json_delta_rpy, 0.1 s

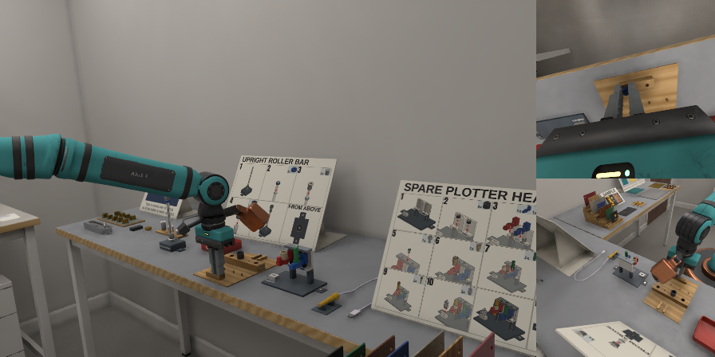R 700 11 31, 0 0 -100, -29 96 0, 11. Camera 286 -1141 491, 45 88 -18, 88 -46 -8

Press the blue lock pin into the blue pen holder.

{"arm": {"grip": 0.00}}
